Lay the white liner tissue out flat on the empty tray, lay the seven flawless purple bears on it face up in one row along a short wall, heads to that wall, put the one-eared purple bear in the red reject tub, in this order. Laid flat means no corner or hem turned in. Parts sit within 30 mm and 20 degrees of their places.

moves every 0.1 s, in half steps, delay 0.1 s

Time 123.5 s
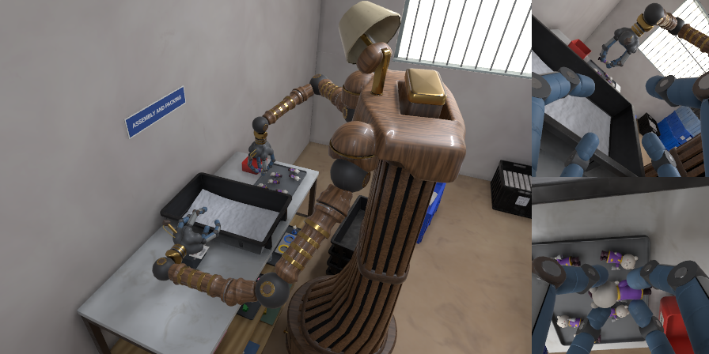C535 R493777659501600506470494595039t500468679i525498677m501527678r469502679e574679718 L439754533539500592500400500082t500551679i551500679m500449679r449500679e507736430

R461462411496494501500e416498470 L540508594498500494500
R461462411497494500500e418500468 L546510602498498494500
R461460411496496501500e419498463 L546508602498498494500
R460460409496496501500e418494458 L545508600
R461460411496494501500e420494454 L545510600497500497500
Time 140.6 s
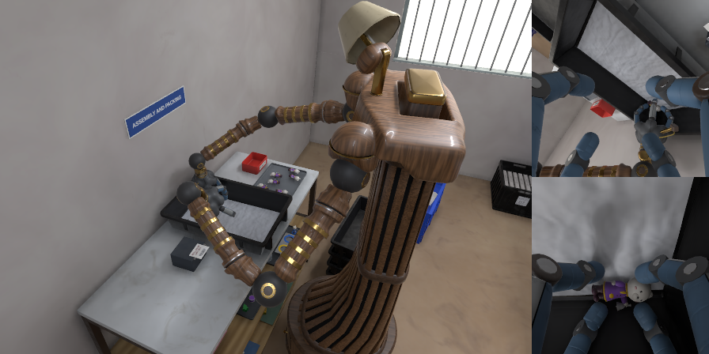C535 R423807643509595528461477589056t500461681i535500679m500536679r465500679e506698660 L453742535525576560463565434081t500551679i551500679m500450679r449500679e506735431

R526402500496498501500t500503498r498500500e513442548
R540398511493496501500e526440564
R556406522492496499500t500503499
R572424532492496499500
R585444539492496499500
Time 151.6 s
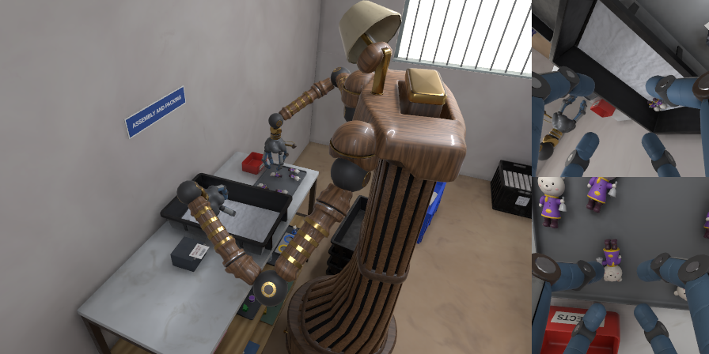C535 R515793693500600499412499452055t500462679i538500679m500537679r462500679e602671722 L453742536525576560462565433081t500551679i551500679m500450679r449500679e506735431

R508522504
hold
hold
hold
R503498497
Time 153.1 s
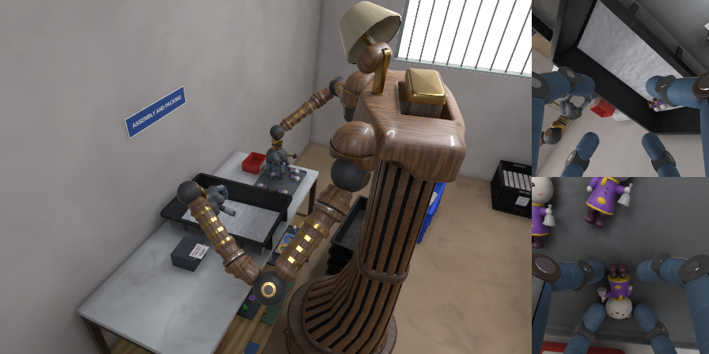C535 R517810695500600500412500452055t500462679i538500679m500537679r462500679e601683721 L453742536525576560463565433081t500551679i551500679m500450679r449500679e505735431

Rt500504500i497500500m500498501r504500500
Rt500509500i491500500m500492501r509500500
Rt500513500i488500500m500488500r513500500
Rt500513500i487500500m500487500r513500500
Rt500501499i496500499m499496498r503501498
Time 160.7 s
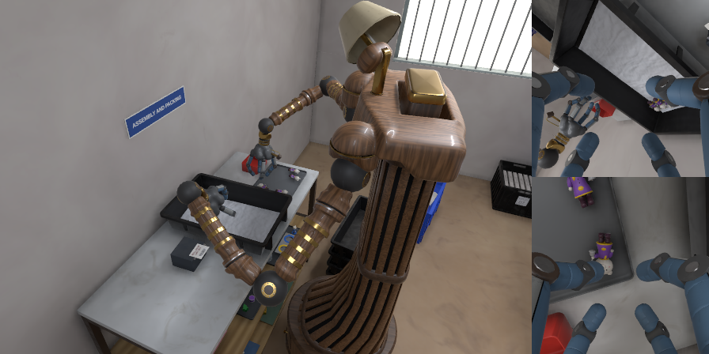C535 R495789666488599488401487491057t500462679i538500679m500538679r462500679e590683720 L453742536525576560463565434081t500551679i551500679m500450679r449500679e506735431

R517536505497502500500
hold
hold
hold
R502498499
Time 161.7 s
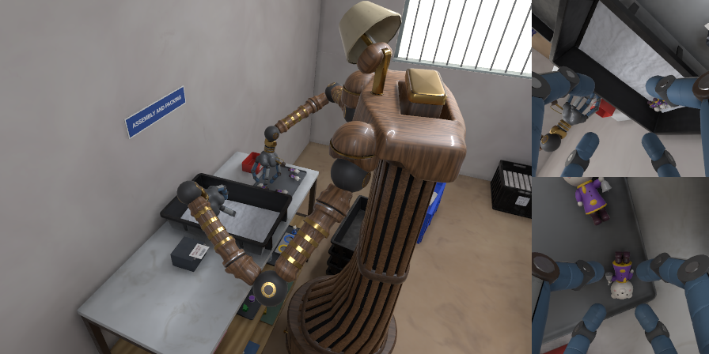C535 R499802667486598486401486497057t500462679i538500679m500538679r462500679e595692719 L453742536525576560463565433081t500551679i551500679m500450679r449500679e506735431

R498528494
R499516496
hold
R503500497
Rt500502500i496500500m500498500r504500500
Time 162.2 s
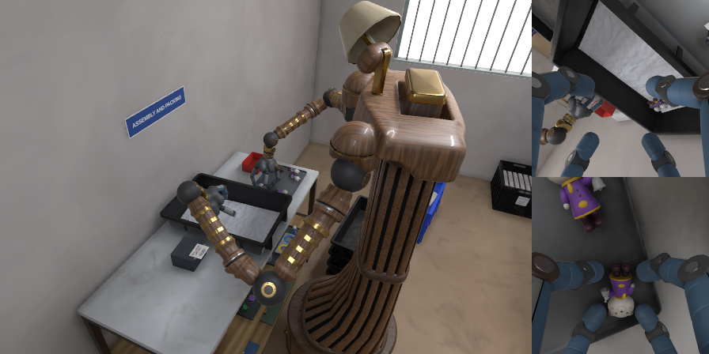C535 R498809666486598486401486498057t500462679i538500679m500538679r462500679e593697718 L453742536525576560463565433081t500551679i551500679m500450679r449500679e506735431

Rt500508500i491500500m500492500r509500500
Rt500512500i487500499m500488500r513500499
Rt500512500i487500499m500488500r513500499
Rt500511500i492500499m499501499r500500499
Rt500500498i496500497m498495497r506501497
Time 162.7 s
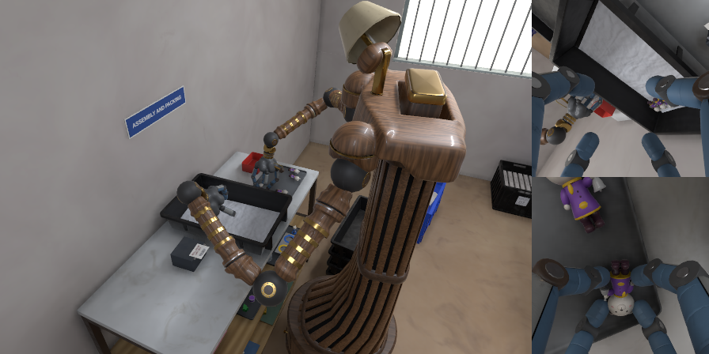C535 R498809666486598486401486498040t500472679i529500680m502532680r469499680e594697718 L453742536525576560463565433081t500551679i551500679m500450679r449500679e506735431

Rt500500497i494499495m498492495r508501495
Ri495498497m499492497r508501497
Rt500500499i497498498m499495498r506502498
Rr505503498
Ri496499499r506503498
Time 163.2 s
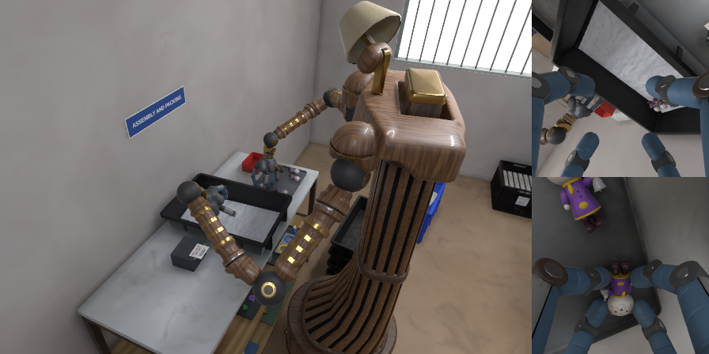C535 R498809666486598486401486498040t500472678i528500678m502531679r470498679e593697718 L453742536525576560463565433081t500551679i551500679m500450679r449500679e506735431

R502494499t500502499i495499498m498495498r507503497
R501472502e494478505
R500446500
R483424488
R465412472500496500500
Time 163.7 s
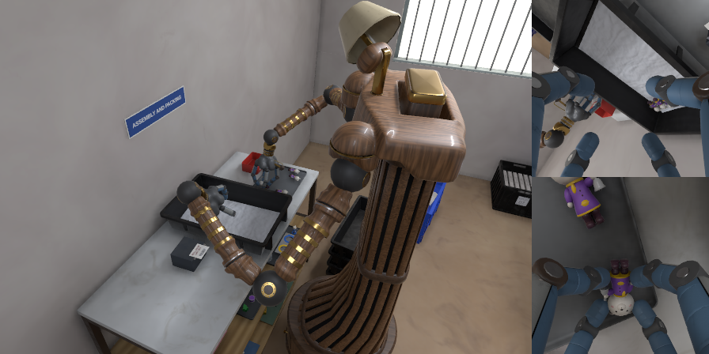C535 R498804666486598486401486498040t500472678i528500678m502531679r470498679e594693719 L453742536525576560463565433081t500551679i551500679m500450679r449500679e506735431

R449414462500494500500e439460501
R440422454498492501500m497495498e428460497
R432430447500492503500
R426440444500492503500
R421456440498494501500
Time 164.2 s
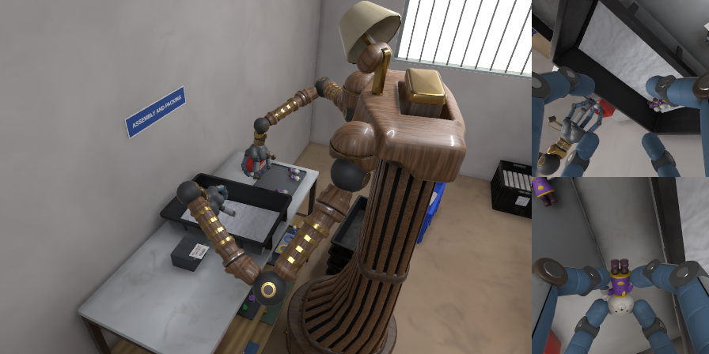C535 R483782656486598485401485493040t500472678i528500678m502531679r470498679e579683719 L453742536525576560463565433081t500551679i551500679m500450679r449500679e506735431

R419472437498494501500e400500468
R416486434500492503500e400504462
R413494434500492503500e400508455
R413498434500494503500e403514450
R414498435500494503500e406514444
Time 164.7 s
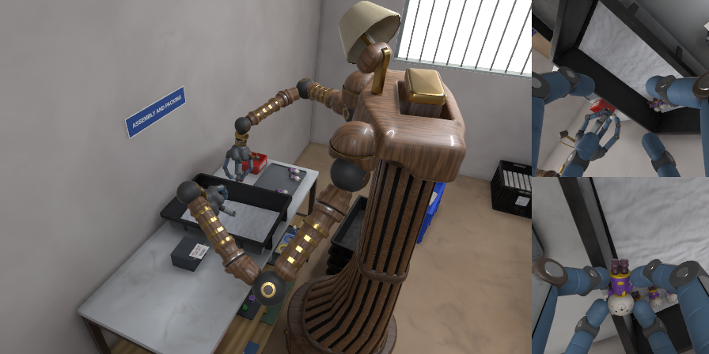C535 R460775639487598483402484486040t500472678i528500678m502531679r470498679e553682710 L453742536525576560463564433081t500551679i551500679m500450679r449500679e506735431

R414498435500492503500e411512441
R414498435500492503500e416514437
R414506435500494503500i496498498r507504497e419518432
R416512437498494504500e420518426
R418526440499494506500e427524423
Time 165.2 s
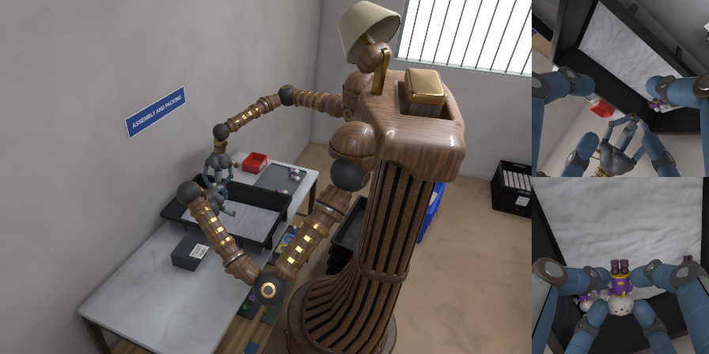C535 R436776621487598482403484480040t500472678i528500678m502531679r470498679e528685693 L453742535525576560463565433081t500551679i551500679m500450679r449500679e506735431

R422542442501494504500e432534416
R429556447501494504500e442542416
R434566453498494504500e448546413
R438574455498492504500e454548408
R443576458499494506500e462552408
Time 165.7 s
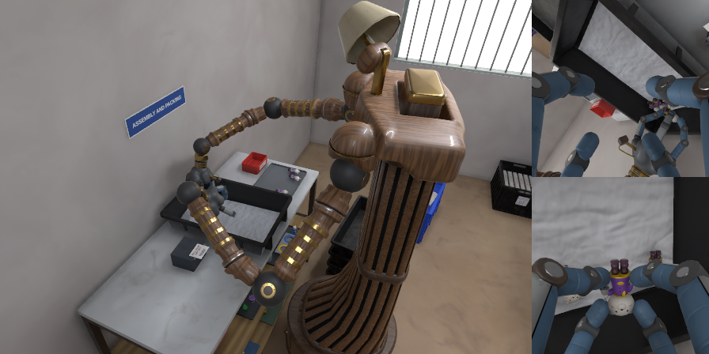C535 R415789605488597480405482474040t500472678i528500678m502531679r470498679e511694671 L453742535525576560463565433081t500551679i551500679m500450679r449500679e506735431

R462572469501496504500e473546422
R482566484e485542440
R494550492e494532461
R499532496i497499499m497496499r505503498e496518473
R501516502t500501500i499500500m499499500r502501500e499512483
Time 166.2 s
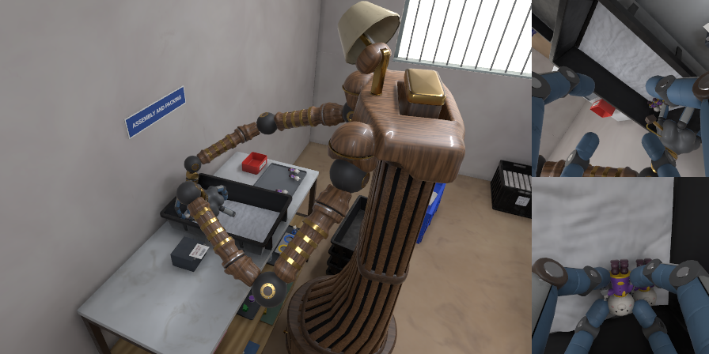C535 R405807597487597480406481470040t500472678i528500678m502531679r470498679e504705653 L453742535525576560463565433081t500551679i551500679m500450679r449500679e506735431

Rt500499500i501500500m500501500r499500500
Rt500498500i501500500m500501500r499500500
Rt500497500i502499500m500502500r498500500
Rt500497500i503499500m500503500r497500500
Rt500497500i504499500r497501500
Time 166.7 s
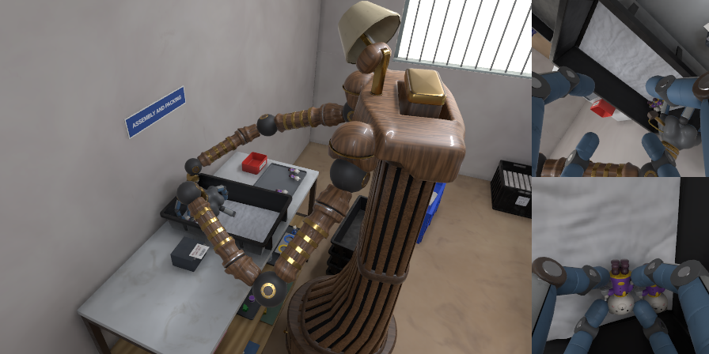C535 R405809597486597480406481470043t500470678i529500679m502533679r469498679e504706652 L453742535525576560463565434081t500551679i551500679m500450679r449500679e506735431

hold
Ri501500500
Ri502500500m499500500r498500500
Rt500498501m498500500r499501500
Rr499501500
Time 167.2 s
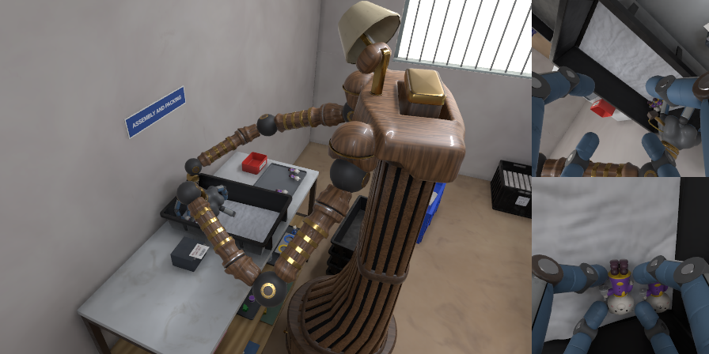C535 R405809597486597480407481470049t500467678i533499679m502535679r466499679e504706652 L453742535525576560463565434081t500551679i551500679m500450679r449500679e506735431

Ri501501500
Rt500498501
hold
hold
Rt500498501
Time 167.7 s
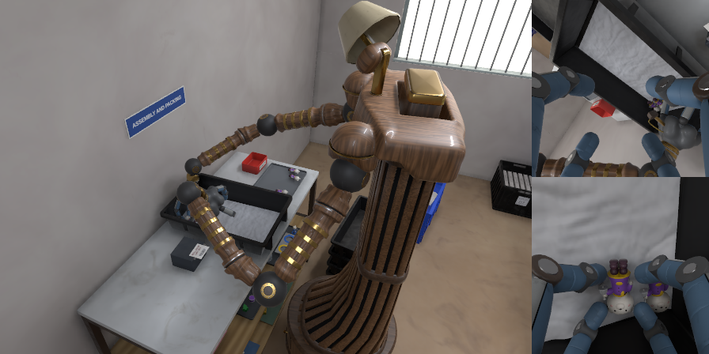C535 R404809597486597480406481470050t500466678i534500679m501535679r465500679e504706652 L453742535525576560463565434081t500551679i551500679m500450679r449500679e506735431

hold
R503498503
Rt500498501
hold
R504500502
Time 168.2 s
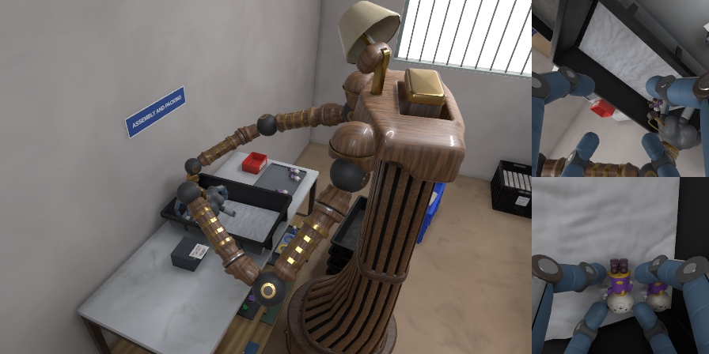C535 R404809597487597480406481470051t500465679i535500679m501535679r465500679e504706652 L453742535525576560463565434081t500551679i551500679m500450679r449500679e506735431

Rt500498500
R507486505
R510464510
R521438519501492502500t500498500i503500500m500502500r497500500
R537420530504478505500e512454560
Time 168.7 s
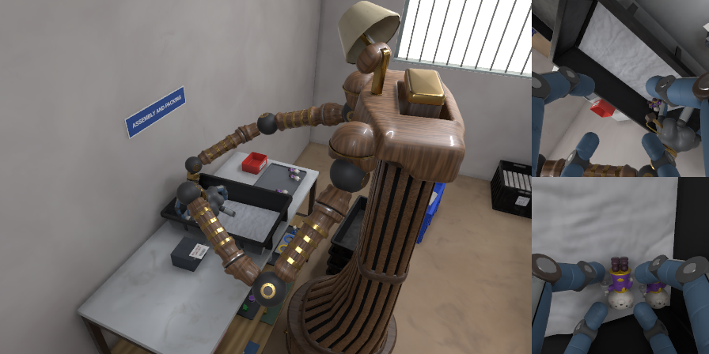C535 R405806598486597480407481470052t500463679i535500679m501535679r465500679e505704655 L453742535525576560463565434081t500551679i551500679m500450679r449500679e506735431

R550414537507464505500
R560418542509456505500
R569426544511450504500
R575434548510448502500e537454565
R578446552510448502500e540454563
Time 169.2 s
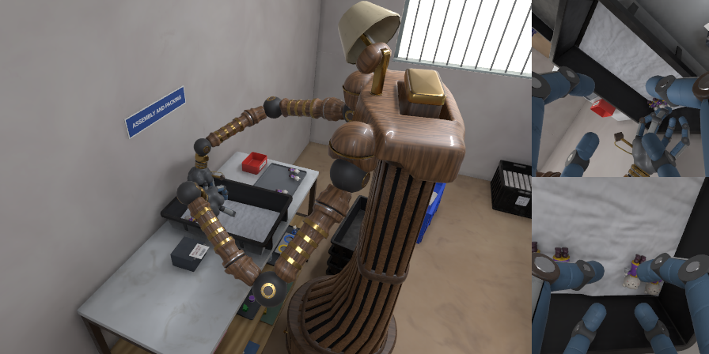C535 R419785608487598483423479440056t500462679i537500679m501537679r462500679e513691676 L453742535525576560463565434081t500551679i551500679m500450679r449500679e506735431

R584460556510448502500e547464562
R589474559511448501500e555472561
R592488560510448500500e555480556
R592494560508448501500e560478555
R592498560508448501500e563480552
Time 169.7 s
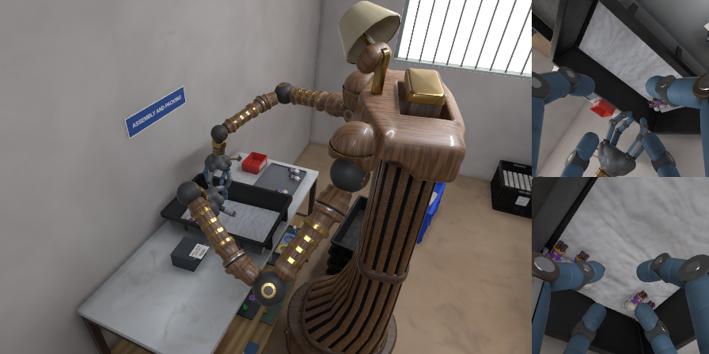C535 R441776623491599488461485409056t500462679i537500679m501537679r462500679e528680694 L453742535525576560463565434081t500551679i551500679m500450679r449500679e506735431

R593500561509448498500e560480546
R592500560509448498500e564482544
R592500560507448499500e568478543
R592498560507450499500e567472538
R592500560507450497500
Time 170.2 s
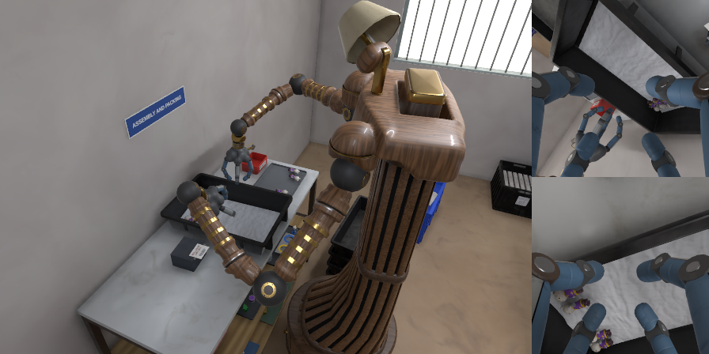C535 R466775639494599492509492401056t500462679i537500679m501537679r462500679e548674708 L453742535525576560463565434081t500551679i551500679m500450679r449500679e506735431

R591498558507448497500
R591500558506448498500
R591498558506450498500e571464525
R591498558506450495500
R591498558506448495500
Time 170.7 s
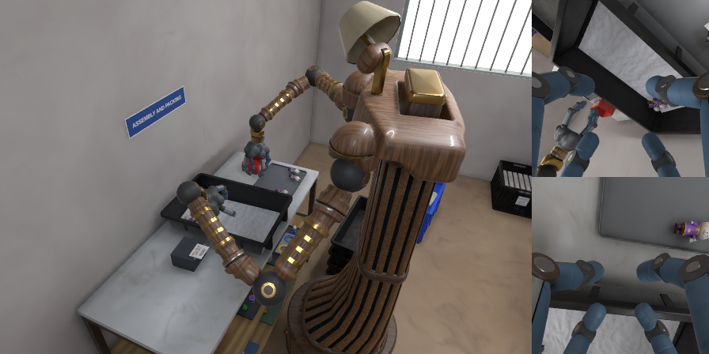C535 R491775656498600496554498416056t500462679i537500679m501537679r462500679e569665717 L453742536525576560463565434081t500551679i551500679m500450679r449500679e506735431

R591502558505448496500
R591502558505450496500e572462509
R589510556505450493500
R586520556505448493500
R582534554503448495500
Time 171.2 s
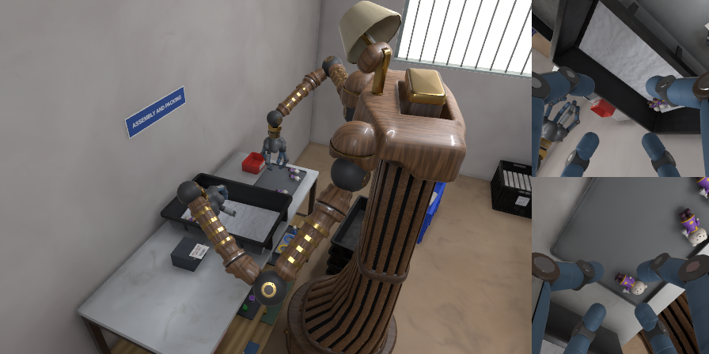C535 R515777672502600501587499451056t500462679i537500679m501537679r462500679e590655721 L454742536525576560463565434081t500551679i551500679m500450679r449500679e506735431

R580546551503450495500
R576552547502450493500
R572556545502450493500
R557554536503462495500
R535546521503480497500
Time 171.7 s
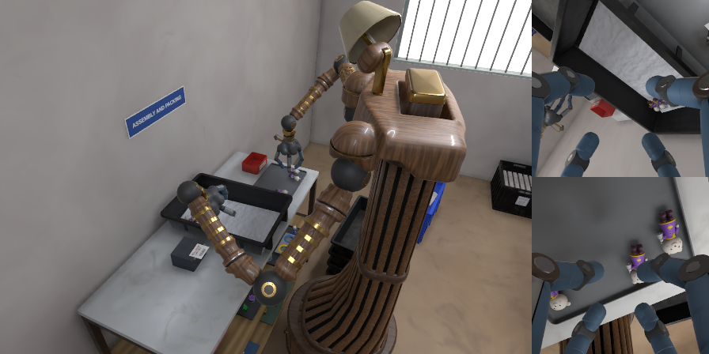C535 R537790686506600505600494498056t500462679i537500679m501537679r462500679e604654721 L453742536525576560463565433081t500551679i551500679m500450679r449500679e506735431

R516530510
R504512502
hold
hold
R503498497
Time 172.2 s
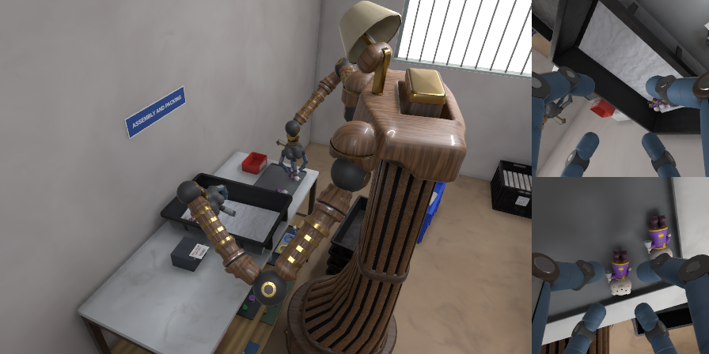C535 R541797689507600507600493507056t500462679i537500679m501537679r462500679e606658721 L453742536525576560463565433081t500551679i551500679m500450679r449500679e506735431

R503508497500498500500
R506526498500496500500
R507540497500496500500
R507544499
R506540501501498502500
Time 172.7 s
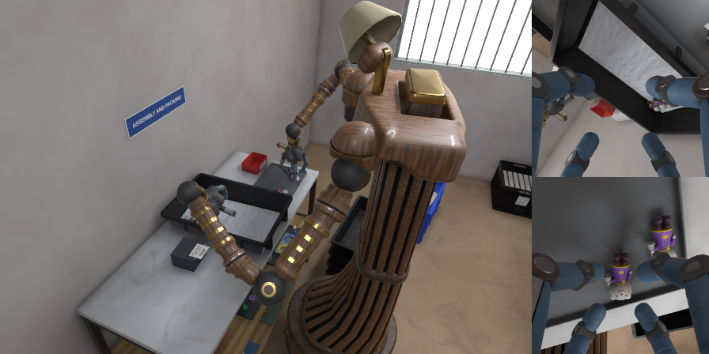C535 R542802689507600507599493509056t500462679i537500679m501537679r462500679e605662722 L453742536525576560463565433081t500551679i551500679m500450679r449500679e506735431

R503530500
R502516499
R502506499
R502500499
hold
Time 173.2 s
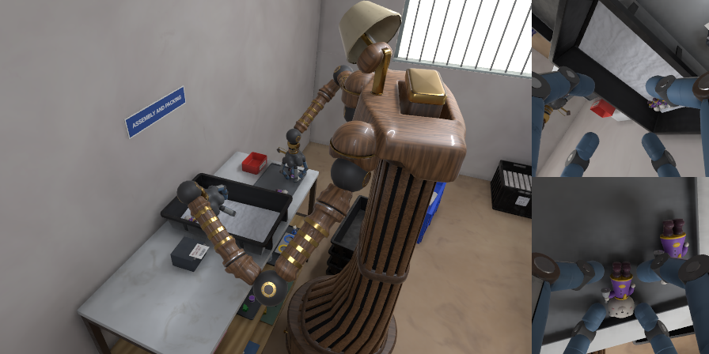C535 R543809689506600507599493510056t500462679i537500679m501537679r462500679e605668722 L453742536525576560463565433081t500551679i551500679m500450679r449500679e506735431

Rt500506500i495500500m499494500r506500500
Rt500512500i489500500m499488500r512500500
Rt500512500i489500500m500487500r513500500
Rt500513500i488500500m500497499r503500499
Rt500501499i498500499m499495497r505502497
